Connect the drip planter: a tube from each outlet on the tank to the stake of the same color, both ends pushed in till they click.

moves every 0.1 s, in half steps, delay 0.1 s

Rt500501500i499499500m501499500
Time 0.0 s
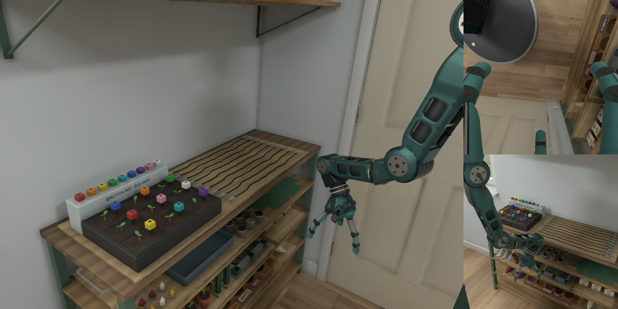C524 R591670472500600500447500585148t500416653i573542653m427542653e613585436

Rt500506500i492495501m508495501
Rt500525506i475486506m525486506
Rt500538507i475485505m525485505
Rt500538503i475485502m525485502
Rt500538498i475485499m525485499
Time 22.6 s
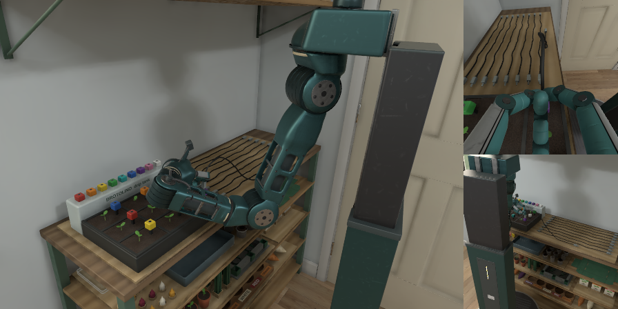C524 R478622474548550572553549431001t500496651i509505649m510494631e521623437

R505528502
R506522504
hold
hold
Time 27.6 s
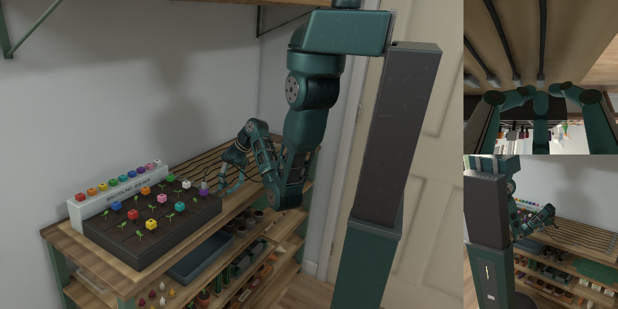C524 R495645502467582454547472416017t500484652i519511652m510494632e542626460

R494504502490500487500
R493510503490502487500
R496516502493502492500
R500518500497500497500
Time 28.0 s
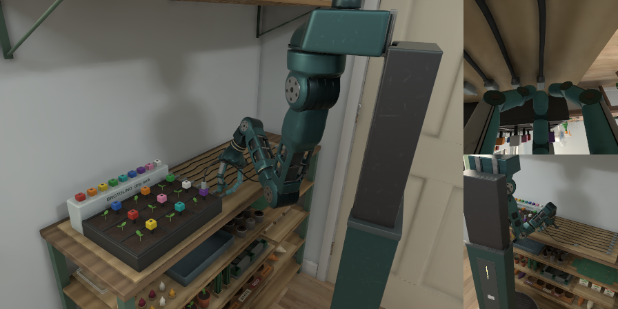C524 R495646503472582450544464418017t500484652i519511652m510494632e540625464

R500518500
R499512498
hold
hold
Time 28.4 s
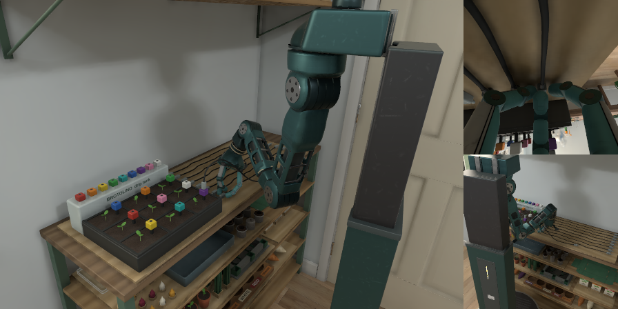C524 R494650503473581448543462418017t500485652i519511652m510494632e540625463

Ri484491496m507496487
Rt500501501i479488488m509495485
Rt500522492i479488487m508496486
Ri480488485m504498487
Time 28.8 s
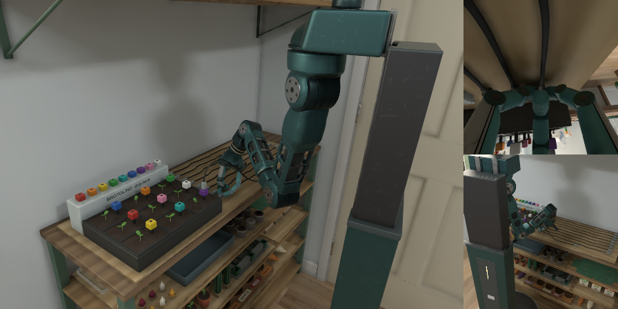C524 R495649503473581449543463418016t500484653i511506650m517490620e540625463

Rm502499489
Rm500500491
Ri478487484m499500491
R501502497t500518490m499501491
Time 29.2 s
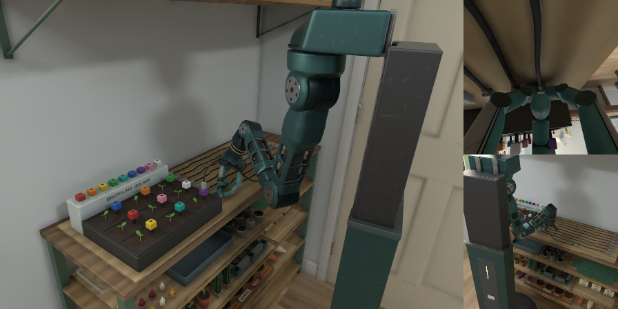C524 R494650503473581449543463418017t500488654i513507650m520489606e540625463

hold
hold
hold
hold
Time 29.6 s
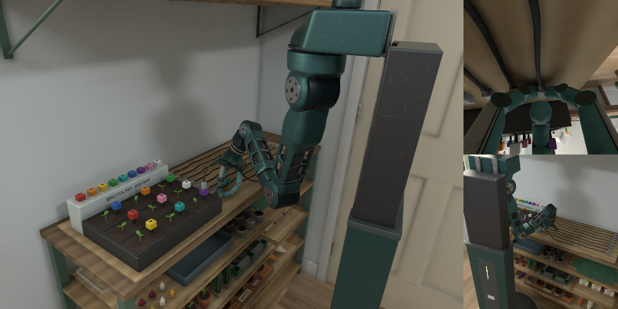C524 R495650503473581449543463418016t500488654i513507650m519489599e540625463

hold
hold
R483476500518498497500
R464450502538494493500
R445428499553492491500
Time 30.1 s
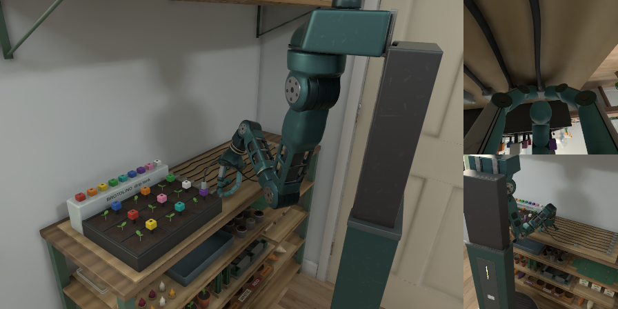C524 R494648503474584452543466417016t500488654i513507650m519489599e540625463

R436416492560494493500
R433412478559498496500
R434416464553500498500
R436426448548504500500
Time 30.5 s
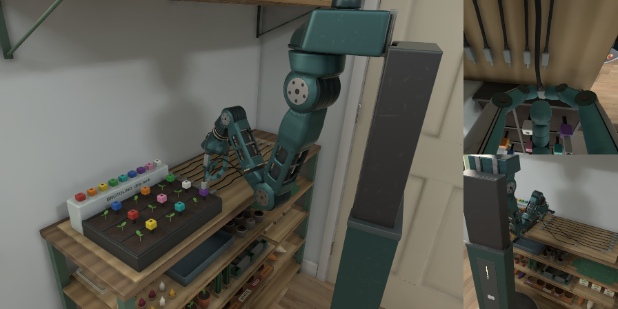C524 R481632502480597490546500411016t500488654i513507650m519489599e532624460

R438438432542506498500
R446452416536506494500
R454466402535506490500
R463484394537506480500
